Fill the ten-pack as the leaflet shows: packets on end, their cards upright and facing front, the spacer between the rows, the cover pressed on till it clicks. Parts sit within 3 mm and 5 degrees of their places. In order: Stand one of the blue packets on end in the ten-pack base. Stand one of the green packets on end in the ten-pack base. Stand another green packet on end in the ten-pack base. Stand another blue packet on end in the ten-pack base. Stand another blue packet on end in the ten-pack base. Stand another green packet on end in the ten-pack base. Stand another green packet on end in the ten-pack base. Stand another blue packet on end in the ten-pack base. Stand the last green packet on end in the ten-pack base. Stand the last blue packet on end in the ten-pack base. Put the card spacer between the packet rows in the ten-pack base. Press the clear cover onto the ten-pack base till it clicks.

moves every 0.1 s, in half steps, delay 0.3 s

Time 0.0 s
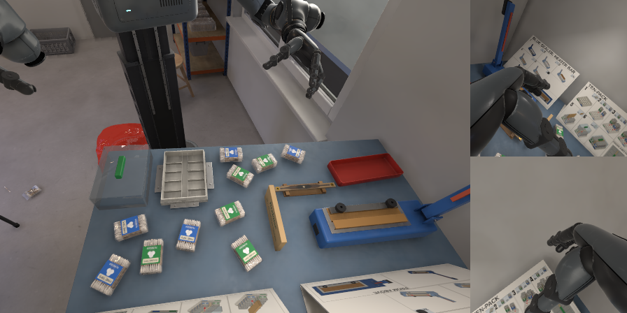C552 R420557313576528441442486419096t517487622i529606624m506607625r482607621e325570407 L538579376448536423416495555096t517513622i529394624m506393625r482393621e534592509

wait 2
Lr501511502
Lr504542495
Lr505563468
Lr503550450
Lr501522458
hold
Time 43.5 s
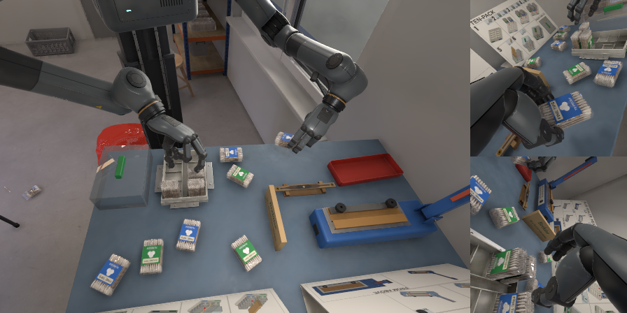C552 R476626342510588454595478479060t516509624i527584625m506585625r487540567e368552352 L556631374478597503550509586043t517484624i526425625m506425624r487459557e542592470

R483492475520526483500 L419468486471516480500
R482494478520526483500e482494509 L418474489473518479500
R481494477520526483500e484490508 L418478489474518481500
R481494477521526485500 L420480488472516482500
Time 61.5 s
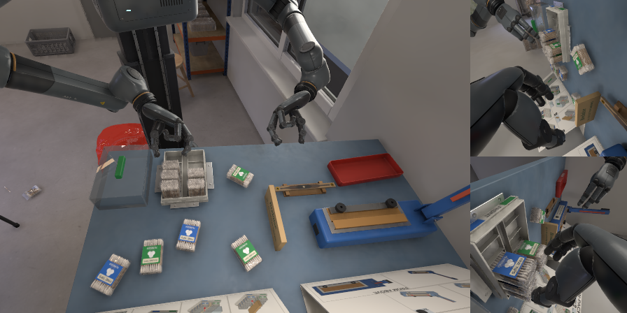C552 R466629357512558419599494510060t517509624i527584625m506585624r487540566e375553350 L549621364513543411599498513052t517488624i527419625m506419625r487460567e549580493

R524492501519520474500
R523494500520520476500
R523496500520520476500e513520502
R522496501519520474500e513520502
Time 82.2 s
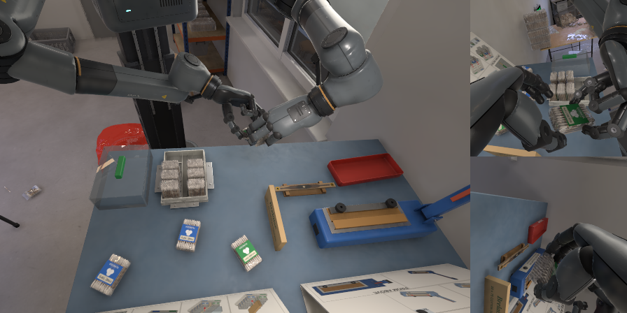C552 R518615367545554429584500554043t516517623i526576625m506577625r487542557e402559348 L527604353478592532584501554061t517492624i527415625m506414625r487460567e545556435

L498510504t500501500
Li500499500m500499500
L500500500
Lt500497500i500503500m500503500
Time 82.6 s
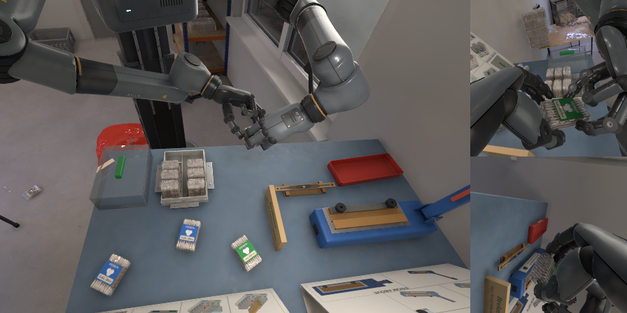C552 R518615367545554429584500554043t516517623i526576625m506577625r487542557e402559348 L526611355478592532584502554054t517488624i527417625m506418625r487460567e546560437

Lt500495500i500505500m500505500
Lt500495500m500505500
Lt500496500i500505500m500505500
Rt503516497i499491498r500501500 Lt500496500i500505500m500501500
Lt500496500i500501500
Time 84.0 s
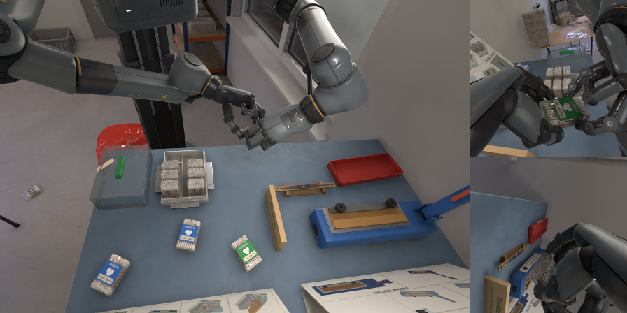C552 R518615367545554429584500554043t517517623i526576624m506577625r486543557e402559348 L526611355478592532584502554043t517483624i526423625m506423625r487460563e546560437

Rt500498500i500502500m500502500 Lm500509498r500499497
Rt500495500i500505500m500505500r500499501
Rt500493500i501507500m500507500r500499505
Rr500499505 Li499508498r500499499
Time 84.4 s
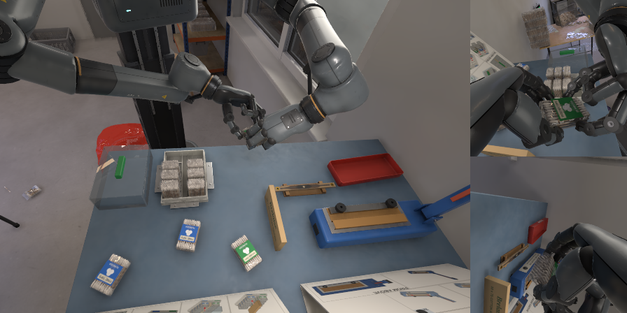C552 R518615367545554429584500554048t516515623i526579625m506579625r486543557e402559348 L526611355478592531584502554043t517483624i526423625m506424625r487460559e546560437

Rr500499505
Rr500499505
Rt501500500r500499504
R499498503r500499503
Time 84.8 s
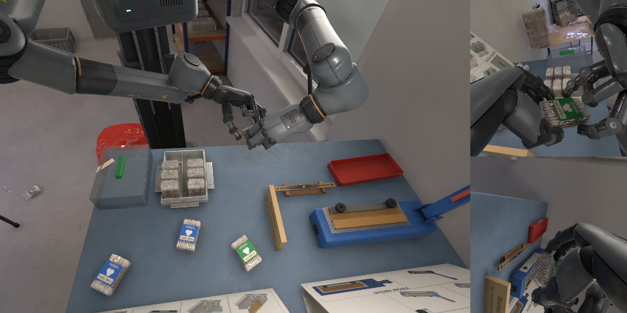C552 R518615367545554429584500554061t516508624i527585625m506586625r487542561e402559348 L526611355478592532584502554043t517483624i526424625m506424625r487458557e546560437

R494496509
R487492517
R475486525500502500500
R464480525502504499500t500501500i500499500m500499500
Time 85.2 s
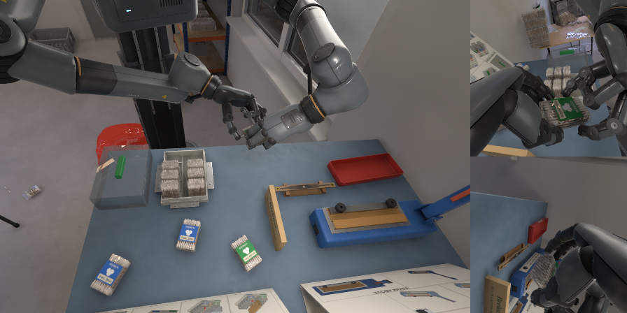C552 R518615367545554429584500554063t517507624i527586625m506586625r487540566e402559348 L526611355478592532584502554043t517483624i526424624m506424625r487458557e546560437

R451480500505510497500e460488496
R441484468507516496500e441482496
R434488442510520496500 L501498494
R430488424511524495500 L504494491
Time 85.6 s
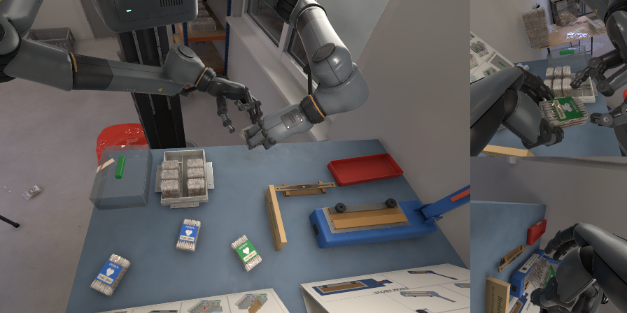C552 R513612371544555429585499553062t517508624i527586625m506586625r487540566e399559348 L526611355478592532584502554043t517483624i526424624m506424625r487458557e546560437

R430490416512526497500 L503488489497502499500
R430494416512526500500e427470514 L498482489492502498500
R432496420512526500500e432464516 L486476497485504495500
R429500419512526500500e437466520 L472474508478508490500
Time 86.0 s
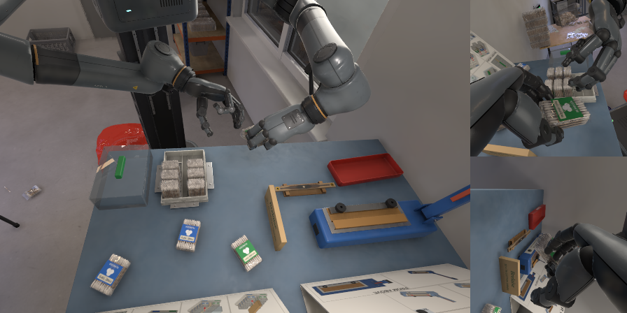C552 R498609360536559427592493539061t517508624i527585625m506586625r487540566e382555348 L526611355478592532584502554043t517483624i526424624m506424625r487458557e545559436

R429502419512524500500e445468522 L457474517472510489500
R429504419513524502500 L447478525468512489500
R430506416511524503500 L444488527467512488500e528500558
R429506415512524504500 L443498526467512488500e524500554
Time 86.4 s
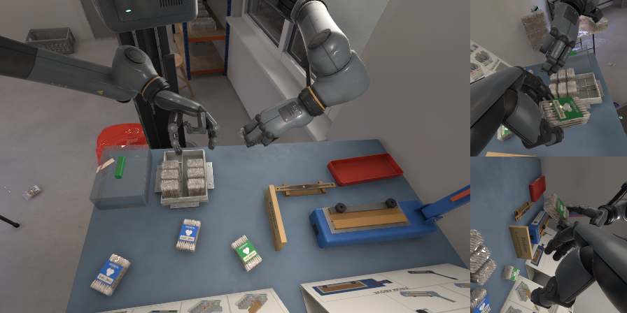C552 R482609341521566428598490520061t517508624i527585625m506586625r487540566e367548352 L523606353483596522586504550043t517483624i526424624m506424625r487458557e548558440

R430508416514524503500 L443510526467512488500
R431510418514524503500 L445518525467512488500
R431512418514522503500 L446522526467512488500
R430516416511522503500 L444528527467512488500
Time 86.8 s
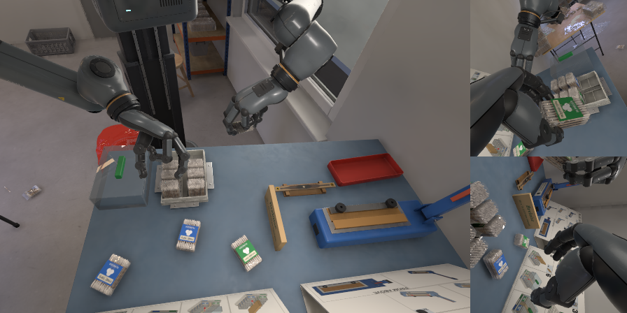C552 R466610323507573432600491501061t517508624i527585625m506586625r487540566e357541357 L512603358494600498591506541043t517483624i526424624m506424625r487458557e554558452

R431520418511522503500 L445536525467512488500
R432522420512520504500e498486501 L445542525465514489500
R434522423512518504500e503488498 L445554525465514489500
R443520430508516502500e507496496 L446562524467512488500
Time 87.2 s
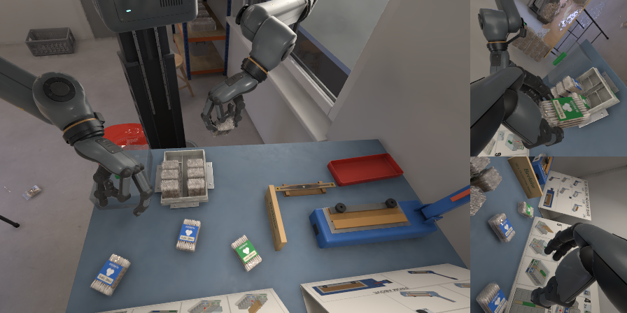C552 R450613305495579439598494483061t517508624i527585625m506586625r487540566e352537360 L500608363503596473595506531043t517483624i526424624m506424625r487458557e556562462

R456518447506512501500 L451566523469510488500
R472510466504508502500 L454564521470510490500
R486502485 L467548515479508492500
L478532511485504495500
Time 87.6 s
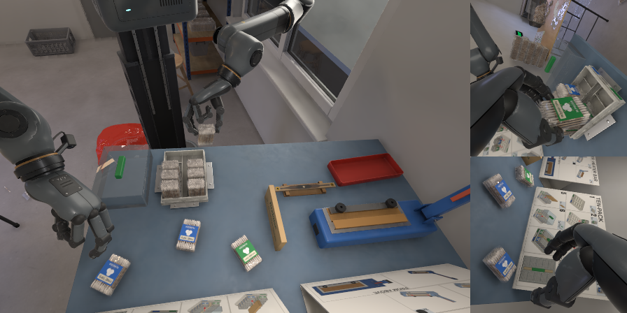C552 R434619287484584449595498468061t517508624i527585625m506586625r487540566e353535360 L486621368508584446598503519043t517483624i526424624m506424625r487458557e553575471

L491516505493502497500
hold
hold
R500502500 L500502500
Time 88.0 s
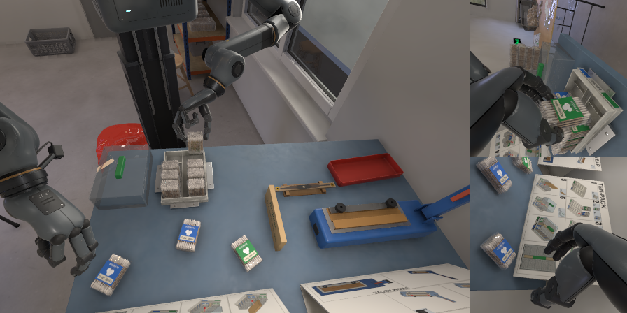C552 R431620284482585450594500466061t517508624i527585625m506586625r487540566e353535360 L480630370509575435599500514043t517483624i526424624m506424625r487458557e549583475

L499502498
L501506486497500499500
L501512471496500498500
L502514468496500498500
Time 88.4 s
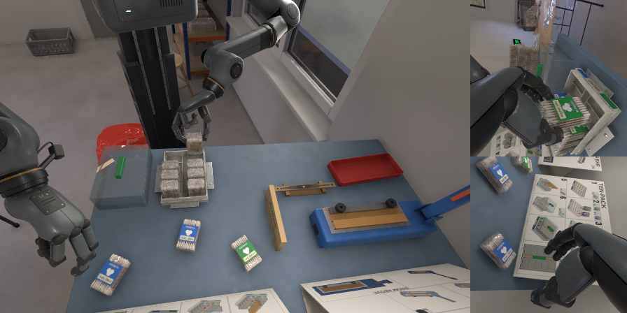C552 R431620284482585450594500466061t517508624i527585625m506586625r487540566e353535360 L480631370509575434599500513043t517483624i526424624m506424625r487458557e549584475

L500512474
L501516486
L501522497
L504522502
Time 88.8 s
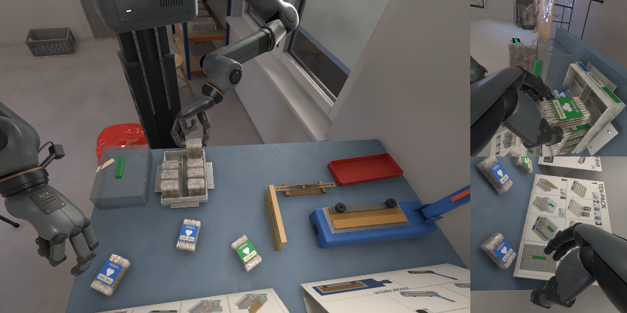C552 R431620284482585450594500466061t517508624i527585625m506586625r487540566e353535360 L480633365510573433599499513043t517483624i526424624m506424625r487458557e547586471

L504520500
L503520498
L500518500
L498514501
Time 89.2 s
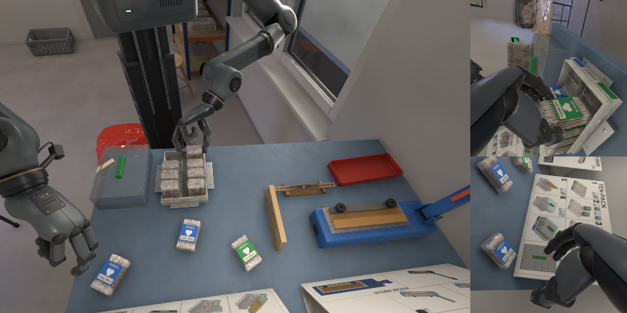C552 R431620284482585450594500466061t517508624i527585625m506586625r487540566e353535360 L480637363510573433599499513043t517483624i526424624m506424625r487458557e546587471

L500512500
hold
hold
hold
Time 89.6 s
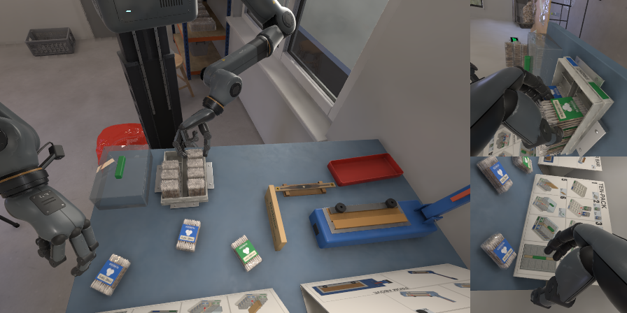C552 R431620283482585450594500466061t517508624i527585625m506586625r487540566e353535360 L480641363510573433599499513043t517483624i526424624m506424625r487458557e545588471

Lt501492499i500504500m500504499
Lt501500500i500501500m500501500
Lt500501500i500499500m500499500
Lt500501500i500498500m500498500
Lt500501500i500498500m500497500
Lt500502500i500497500m500497500
Lt500502500
L498500501r500501503
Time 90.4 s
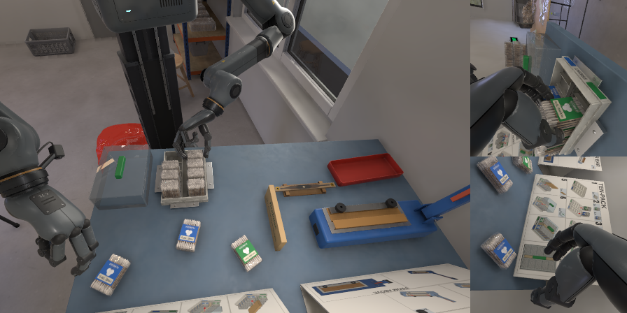C552 R432620284482585450594500466061t517508624i527585625m506586625r487540566e353535360 L481642363510573433599499513050t517487624i527420625m506420625r487458557e545588471

R504504502 L498498501m500499500r500502506
R511514507 L499492503r500502506
R523532514 L500484504r500501506
R534548521 L500474507r500500504
R539558525 L503464512
R542562526 L508454516
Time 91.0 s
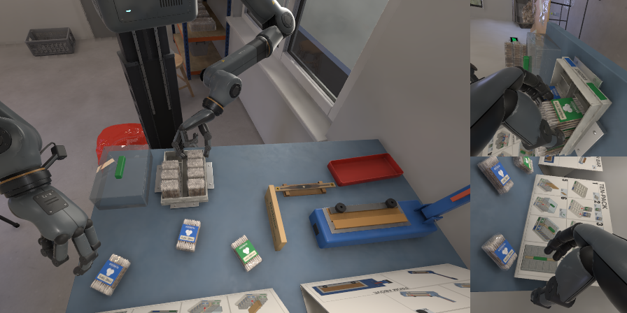C552 R432622284482585450594500466061t517508624i527585625m506586625r487540566e354536359 L480642363510573433599499513051t517488624i527419625m506419625r487460562e545588471

R535552523 L521448522t500505500i501495500m500495500r500500501
R525536518 L538448531
R513520510 L555452539
L569460547
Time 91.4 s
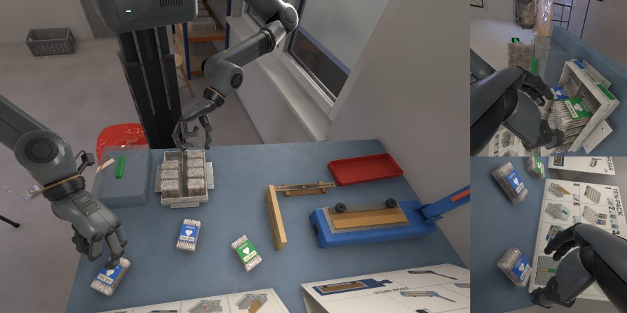C552 R442635290482585450594500466061t517508624i527585625m506586625r487540566e360548355 L482632367510573432599499513052t517488624i527419625m506419625r487460566e549582474

R501500502 L578468551
L581474551
L581482551
L580488550e501402551
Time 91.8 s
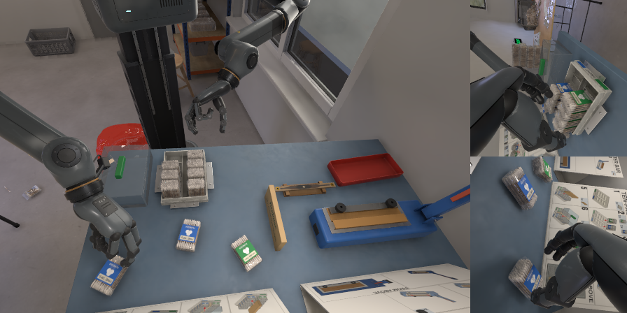C552 R444639292482585450594500466061t517508624i527585625m506586625r487540566e361551355 L493623374510573432599499514061t517492624i527415625m506414625r487460567e556569483

Re500498500 L581494549502500499500e490428553
L584500552e484448554
R500500500 L582506553e483458548
L577510549
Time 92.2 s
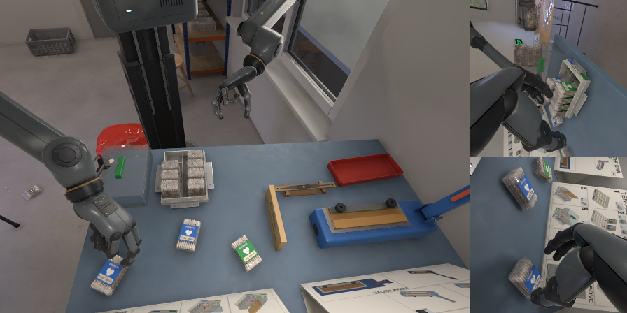C552 R444639292482585450594500466061t517508624i527585625m506586625r487540566e361550355 L513618387510573432599499514061t517492624i527415625m506414625r487460567e558543498

L566512539
L547510527
L528506515500500500500
hold
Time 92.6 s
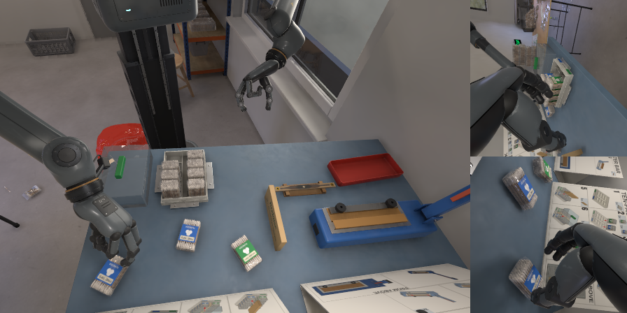C552 R444639292482585450594500466061t517508624i527585625m506586625r487540566e361550355 L528619397511573432599498514061t517492624i527415625m506414625r487460567e555537506

hold
hold
R499510498
R498522497
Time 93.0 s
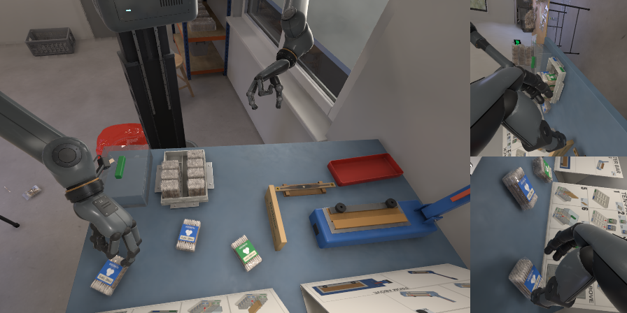C552 R444639292482585450594500466061t517508624i527585625m506586625r487540566e361550355 L535621401511573432599498514061t517492624i527415625m506414625r487460567e554535508

R499532494502500499500
R496540490
R496542490
R498538492
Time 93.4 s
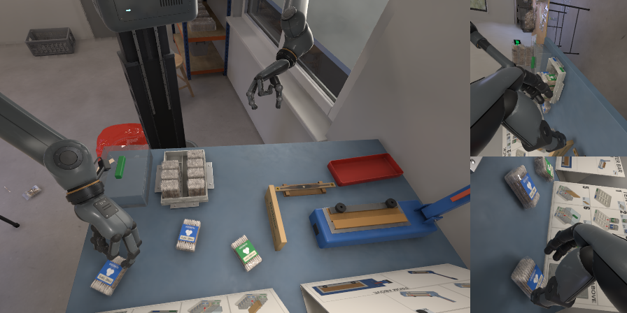C552 R444642291482585450594500466061t517508624i527585625m506586625r487540566e362552355 L535621401511573433599498514061t517492624i527415625m506414625r487460567e554535508

R497526495
R498516497
R499508498
hold
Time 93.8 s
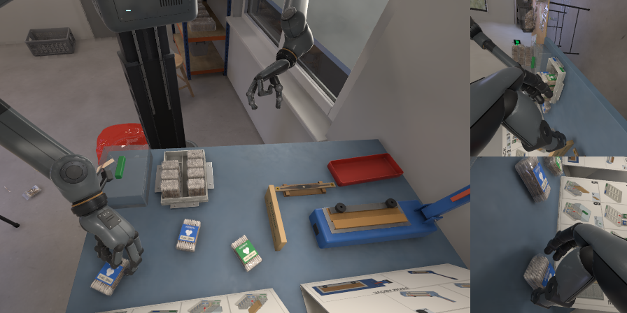C552 R443650289482585451594500465061t517508624i527585625m506586625r487540566e364559355 L535621401511573433599498514061t517492624i527415625m506414625r487460567e554535508

hold
Rt500503500i500497500m500497500
Rt500505500i500495500m500495500
Rt500505500i500495500m500495500
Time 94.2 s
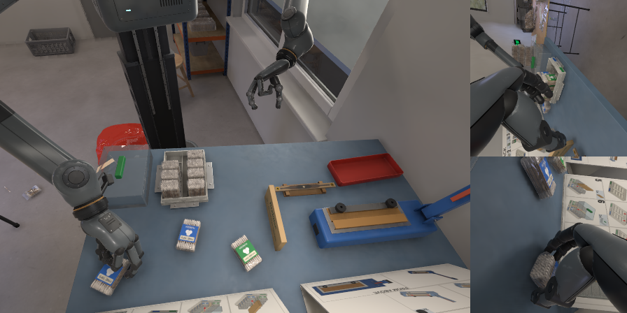C552 R443653289482585451594499466061t517508624i527585625m506586625r487540566e364561355 L535621401511573433599498514061t517492624i527415625m506414625r487460567e554535508

Rt500505500i500495500m500495500
Rt500504500i500495500m500494500
Rt500504500i500495500m500494500
Rt500499500i500495500m500494500
Rt500502500i500499500m500498499
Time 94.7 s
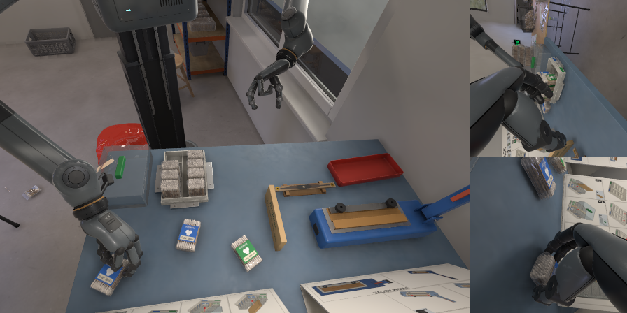C552 R443653289482585451594499466050t517513624i527580625m506580625r487540566e364561355 L535621401511573433599498514061t517492624i527415625m506414625r487460567e554535508

Rt500509499i500498499m500497498r500500499
Rt501517498i500496499m500495498r500500497
R500498500t501517497i500494499m500493498
R501490502t501517497i499492499m500491498r500500497
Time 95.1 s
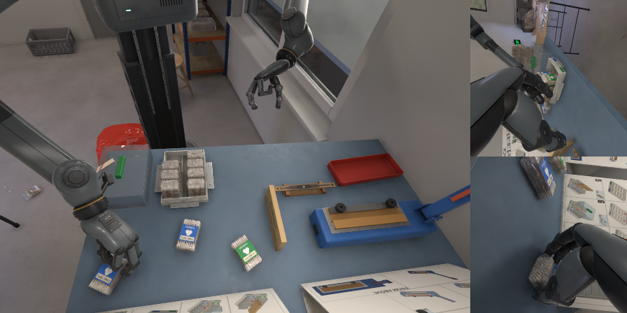C552 R443653289482585451594499466046t517513624i526575625m506575625r487540566e364561355 L535621401511573433599498514061t517492624i527415625m506414625r487460567e554535508

R501478506r500500497
R506464513r500500497 L501500502
R513454520499496498500r500500497e491464496 L500500500
R527450533494490499500 L500496493504498502500
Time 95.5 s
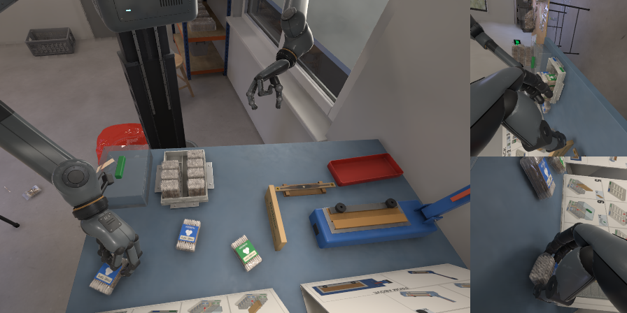C552 R443652289483585451594499466043t517516623i526576624m506576624r487540563e364560355 L535621401511573433599498514061t517492624i527415625m506414625r487460567e554535508

R542458549493486500500r500501497 L502490485512496504500
R558466563490482499500 L504482472521494508500
R570472572488476500500 L504474457528490511500
R572476575488474500500r500501499e515504493 L507472451532488511500
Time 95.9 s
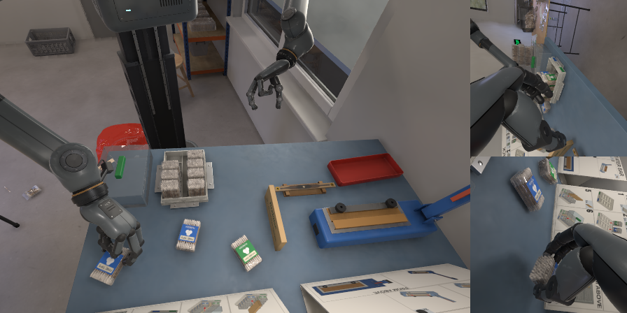C552 R447642294485584448595498469043t517516623i526576624m506576624r487540560e362554355 L535620400510574433599499514061t517492624i527415625m506414625r487460567e554535508

R574476579487474498500e518504491 L509470450533488512500
R573476577487474498500 L506470449533486512500
R573476577487474498500 L505470450533486512500
R574474579487472498500 L506470449534488514500
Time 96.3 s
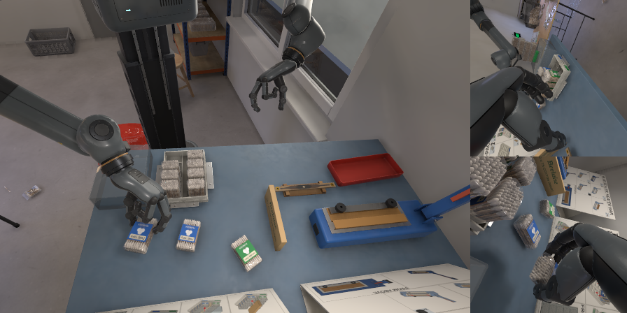C552 R461635309495580440599496486043t517516623i526576624m506576624r487541557e363554354 L536616393508586450598503521061t517492624i527415625m506414625r487460567e557539500

R574474579487472498500e539510488 L508470448534488514500e507510416
R572476575486474499500e545508486 L508472448533488512500
R572476575487474498500e548508487 L508472448533488512500
R570476576487474498500 L506474449533488512500
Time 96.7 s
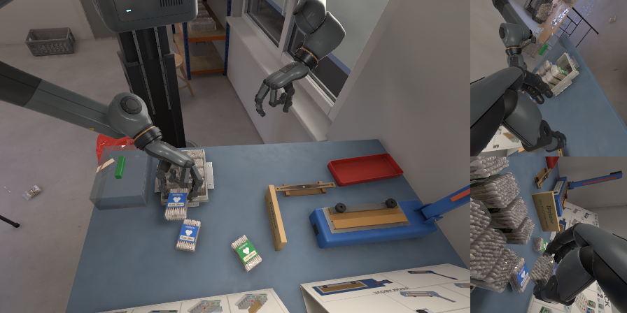C552 R478629326509573432600494507043t517516623i526576624m506576624r487542557e369557352 L537610383502597475595506531061t517492624i527415625m506414625r487460567e560545485

R573472577487474498500 L506472449533488512500
R573474577487472498500 L506472449533488512500
R570476576487474498500e564504494 L507474446532488511500
R567476571487476498500 L499480449531488509500
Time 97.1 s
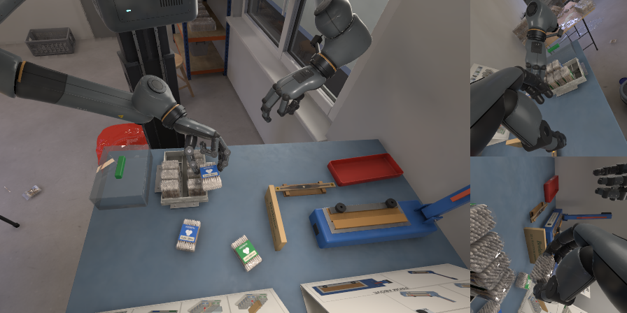C552 R494624342523565428596495527043t517516623i526576624m506576624r487542557e380559349 L539604372493600501591506541061t517492624i527415625m506414625r487460567e560546465

R563476565490476499500 L488488453527490509500
R546484549493482500500 L467502457518492506500
R529488532494488499500 L448516461511496503500
R512492516 L449518475
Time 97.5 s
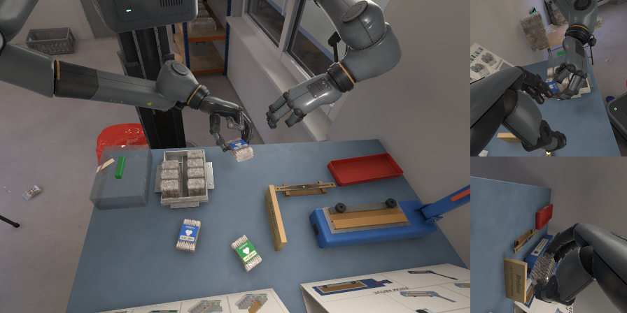C552 R511618359538558428589498546043t517516623i526576624m506576624r487542557e394560348 L539598361483595525586502551061t517492624i527415625m506414625r487460567e553546444

L462514484
R498500501 L480508491e496498498
hold
hold
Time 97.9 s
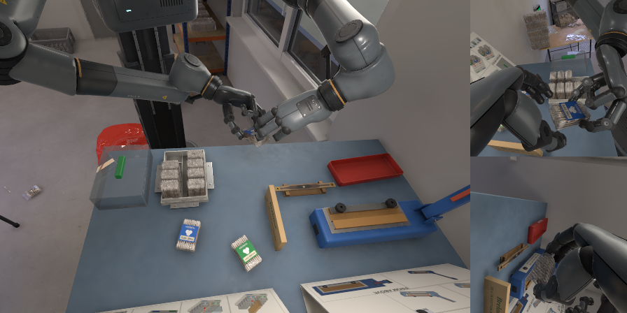C552 R518615367545554429584500554043t517516623i526576624m506576624r487542557e401560348 L530600353479592534584500554061t517492624i527415625m506414625r487460567e546548433

L501500502
L499502503
L500512504500498500500
L500524507t500498500i500502500m500502500
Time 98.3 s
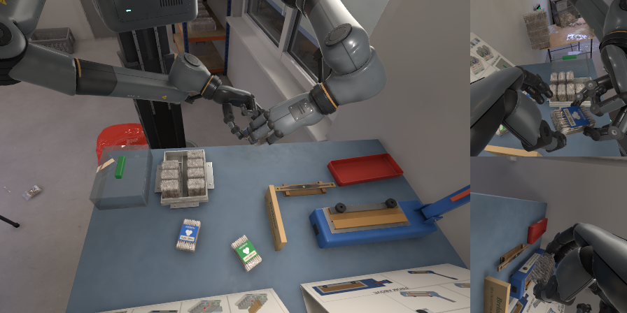C552 R518615367546555430584499554043t517516623i526576624m506576624r487542557e401561348 L527601352479592533584500554061t517492624i527415625m506414625r487460567e545548433

R500500500498500501500 L496534512501498502500t500495500
L494536513t500498500m500502500
L495530510
L495520508
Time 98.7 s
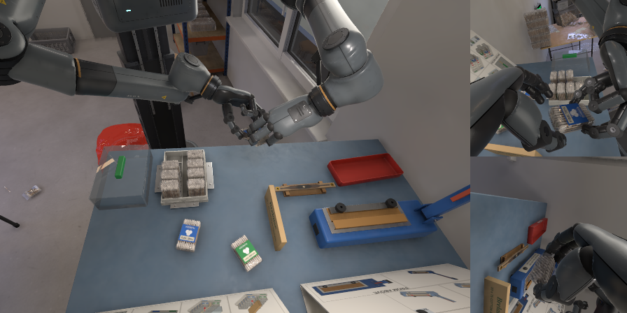C552 R518615367546555430584499554043t517516623i526576624m506576624r487542557e401561348 L527604353479592533584500555061t517492624i527415625m506414625r487460567e546549434

L496510505
hold
hold
L500500500t500498500i500503500m500503500
